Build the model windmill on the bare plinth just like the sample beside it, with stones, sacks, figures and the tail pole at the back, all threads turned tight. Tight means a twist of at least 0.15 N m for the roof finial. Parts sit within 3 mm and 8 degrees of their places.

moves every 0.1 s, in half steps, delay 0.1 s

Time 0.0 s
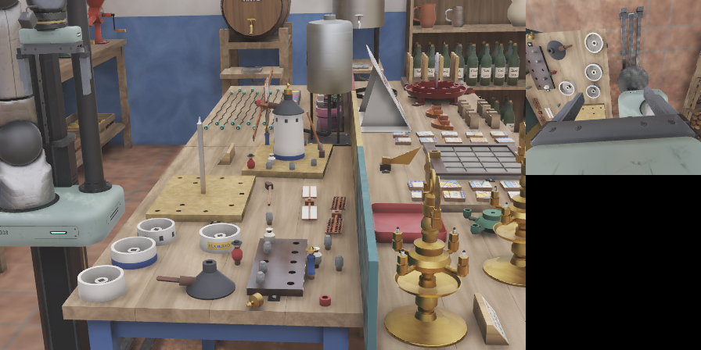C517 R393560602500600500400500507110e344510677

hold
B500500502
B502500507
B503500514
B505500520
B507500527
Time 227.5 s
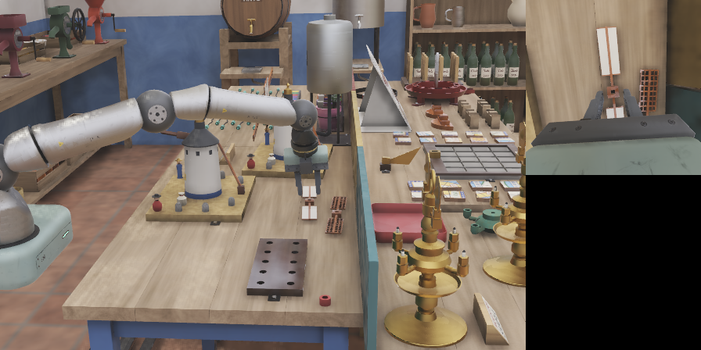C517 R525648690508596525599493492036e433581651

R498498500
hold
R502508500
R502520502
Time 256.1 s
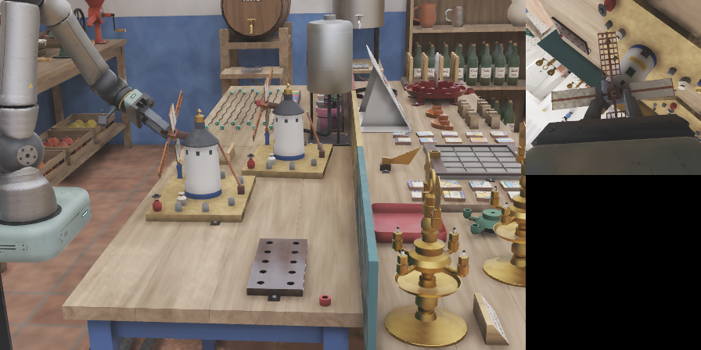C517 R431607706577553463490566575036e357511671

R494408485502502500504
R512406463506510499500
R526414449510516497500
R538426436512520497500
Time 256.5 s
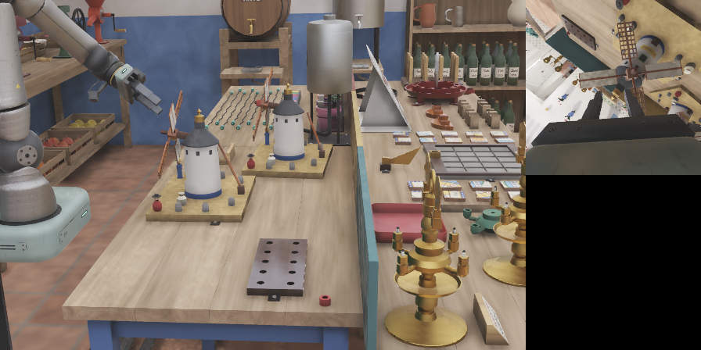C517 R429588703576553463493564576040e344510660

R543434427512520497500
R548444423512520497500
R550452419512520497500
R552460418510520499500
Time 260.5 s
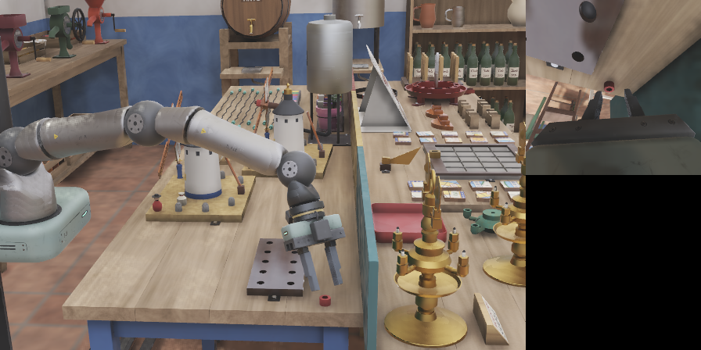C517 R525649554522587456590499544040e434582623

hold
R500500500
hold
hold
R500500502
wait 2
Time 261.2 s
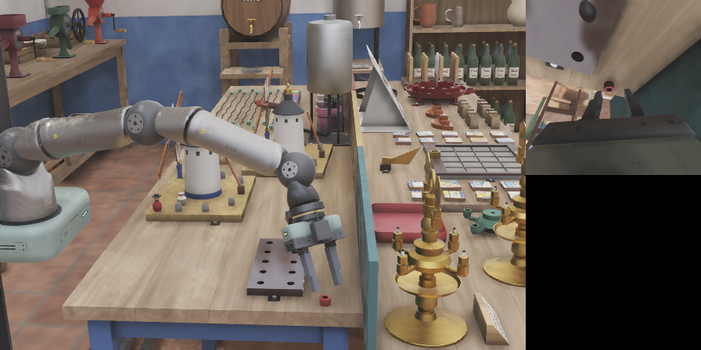C517 R525648555522587456590499544040e434582623

hold
R495512491498500500500
R492522483
R494526483
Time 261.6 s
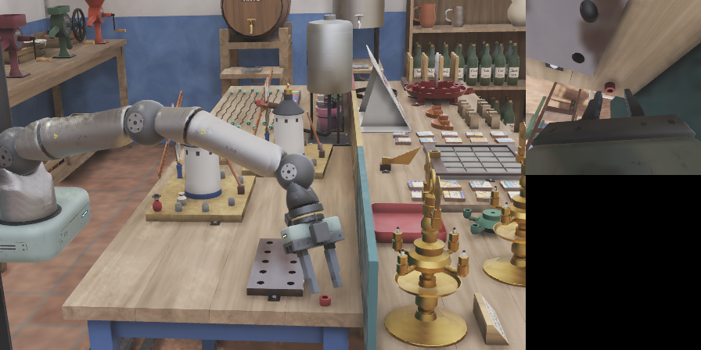C517 R524651553522586455590500544040e434582623

R499524492
R502516498
hold
hold
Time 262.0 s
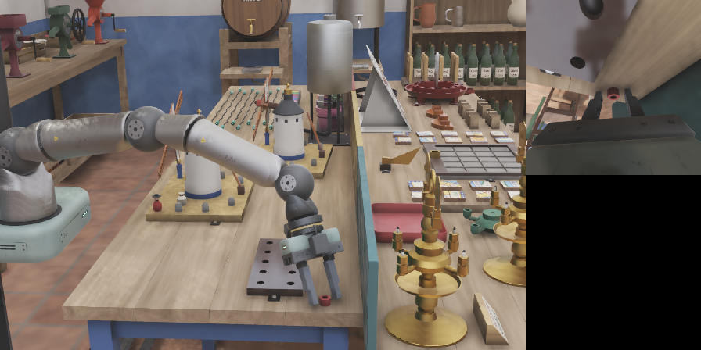C517 R524654552522586455590500544040e434585622

R500500500500500502460
hold
hold
hold
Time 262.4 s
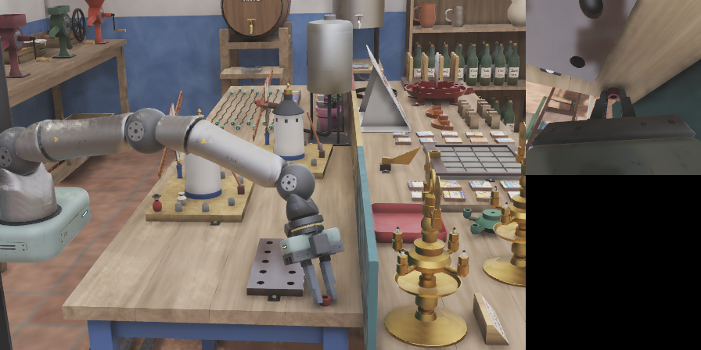C517 R524654552522587455590501544021e434586622

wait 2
R497470506501506494500
R492440513504512486500
R481416528506516483500
R469416541508518483500e472386549
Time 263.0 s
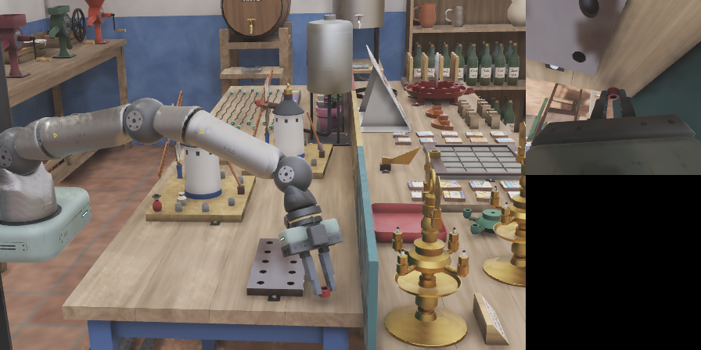C517 R523645554525586455592493539021e431572626

R462414552508518483500
R459418556508518483500
R455424557508516485500
R452428563508516487500
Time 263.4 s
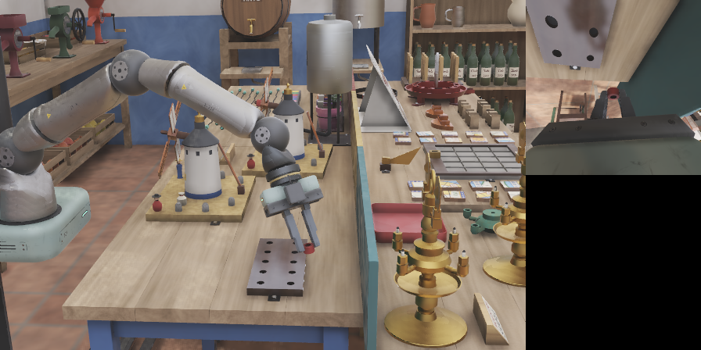C517 R516629563530585456594480527021e425553635

R450432566508516487500
R448434566506514487500
R447438568506514487500
R445442570508514487500
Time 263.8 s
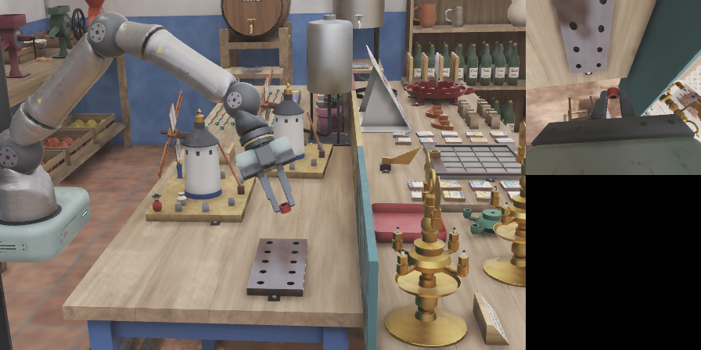C517 R503612580536583457593467513021e408531650

R443446572508514487500
R443448572508512487500
R443452574510512487500
R441454575509514489500
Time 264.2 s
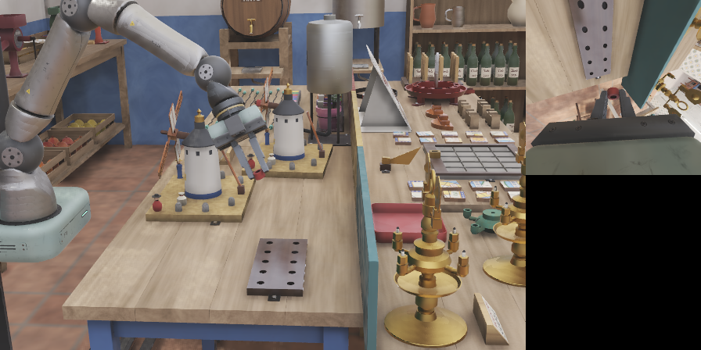C517 R492601593540581457590457503021e394521658

R438456577507514489500
R440460577508514487500
R438464577510512487500
R438466579510512487500
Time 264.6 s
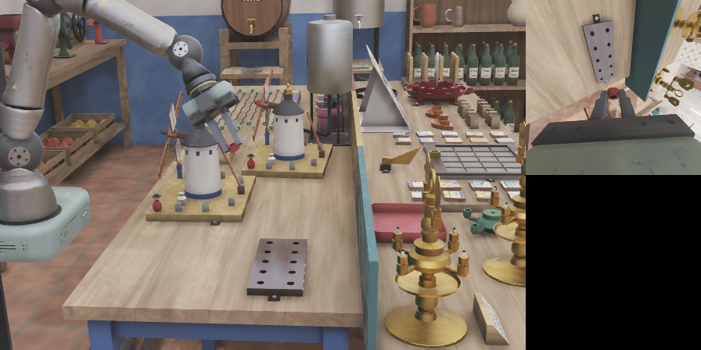C517 R479592610544580458585448491021e373513662

R438470579508514487500
R436472581510514487500
R438476583510514487500
R436478583510514487500
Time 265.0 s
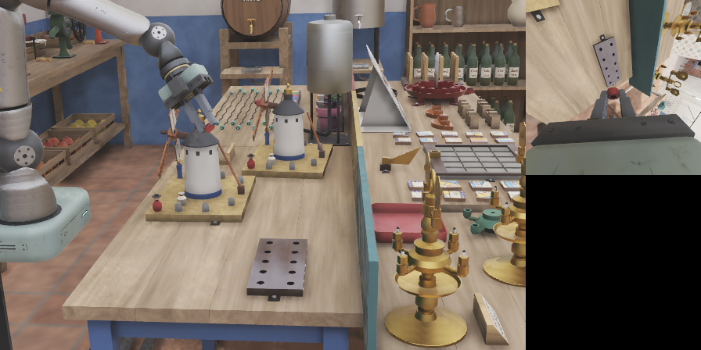C517 R463585630549578460577440478021e347510651

R438482583510514487500e437508456
R436484583510512487500
R437488585512512485500
R435492585512514485500
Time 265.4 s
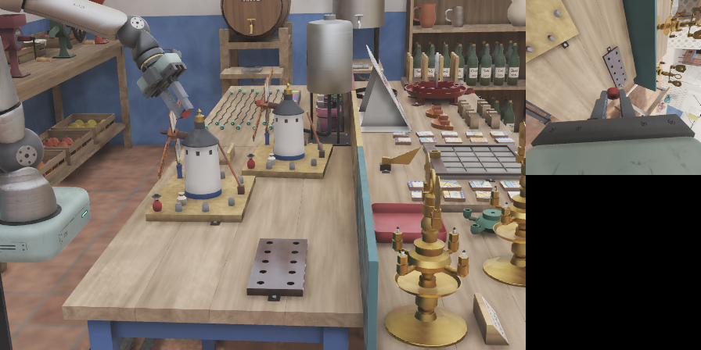C517 R449581648553575461567434466021e334512643

R435498585512516485500
R437502587512516485500
R439508589514514486500
R439514589516514484500
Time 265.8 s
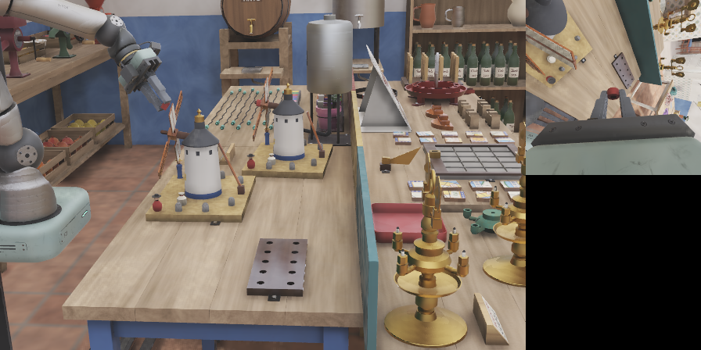C517 R436581665557572461556431454021e329514641

R439518587516516484500
R441526586516516484500
R447534586518516482500
R451542585521518480500e536488535
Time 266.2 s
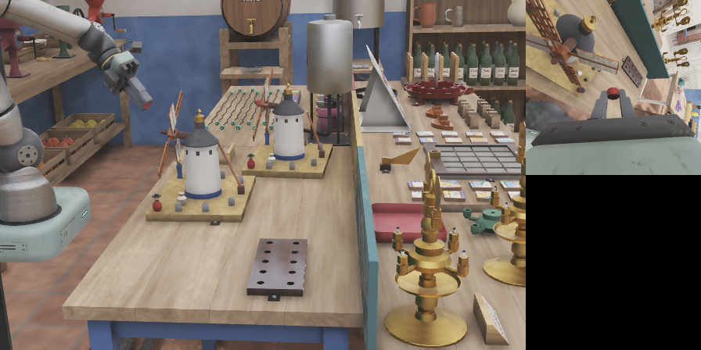C517 R423585683562569463541431440021e328513643

R460550578521518478500
R469556571523518479500
R483560556525518479500
R501558540525516479500
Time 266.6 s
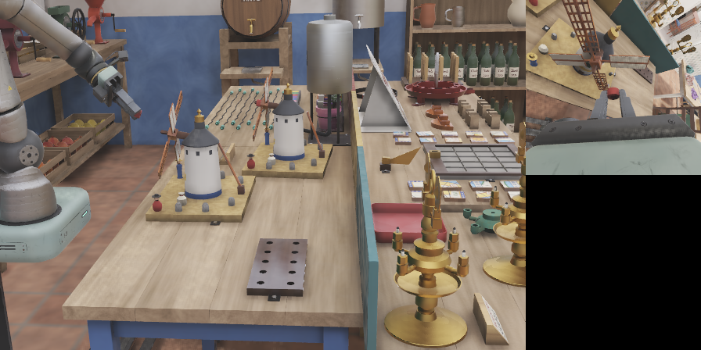C517 R414595700568563464520436426021e338511653

R521550525525516479500
R531538512522514481500
R522520505513508490500
R506506501504502497500
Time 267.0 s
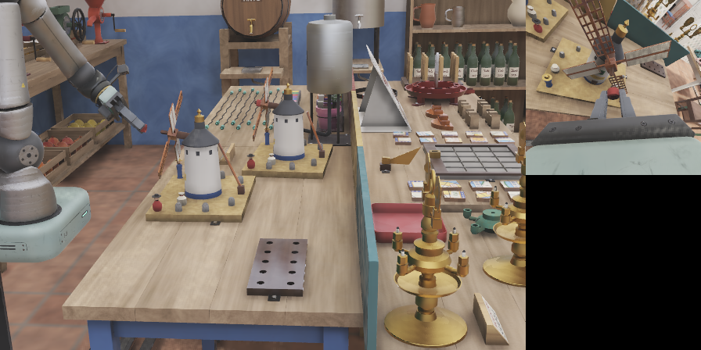C517 R417606706574558466501449414021e349510665

hold
hold
R516498500500502500500
R532500498
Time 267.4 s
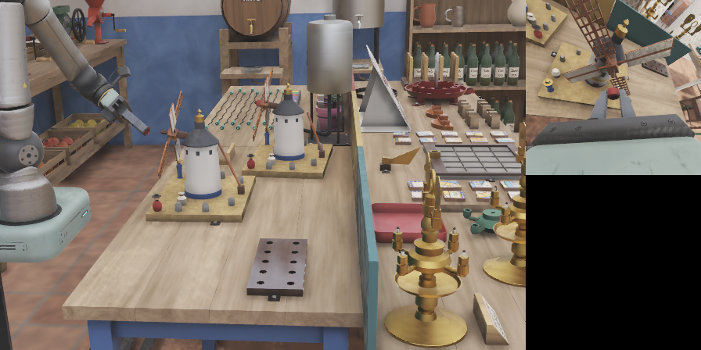C517 R418607707575558467500450413021e350510666

R534502498
R525504497
R514502498
hold
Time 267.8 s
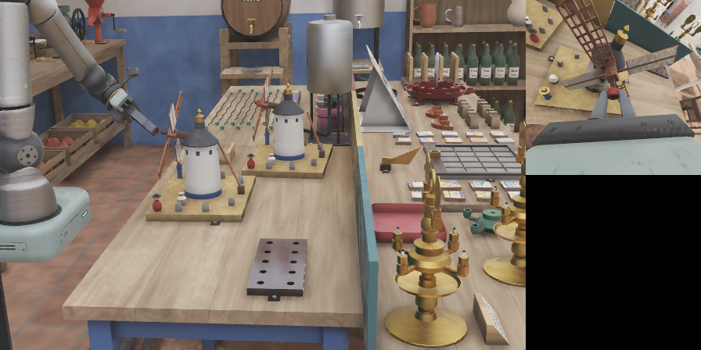C517 R424607706574558466499450413021e353510668

hold
hold
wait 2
R500502502
R504504500
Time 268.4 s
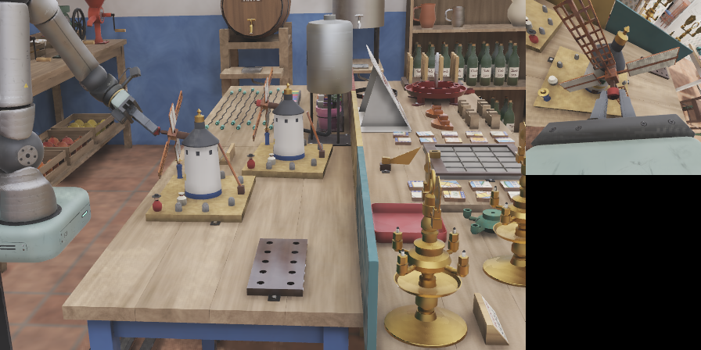C517 R425607706574558466499450413021e353510668

R508502499
R510502499
R510502499
R512502499
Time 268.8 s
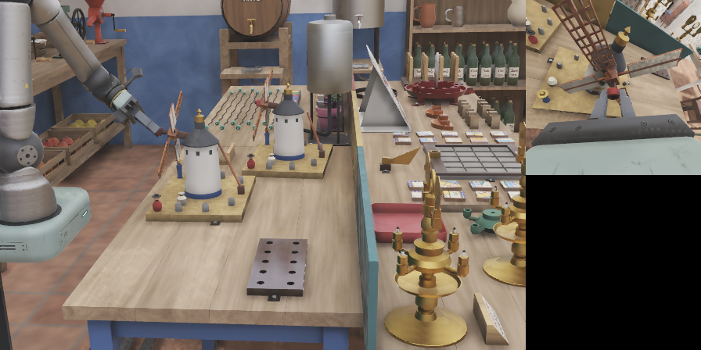C517 R427608706574558466499450413021e354510668

R512502499
R510502499
R510502499
R510502499
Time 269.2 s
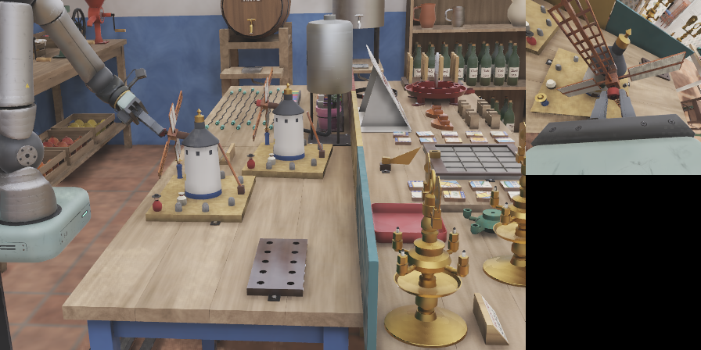C517 R429608706574558466499450413021e355511669

R510502499
R510502499
R510502499
R506500499
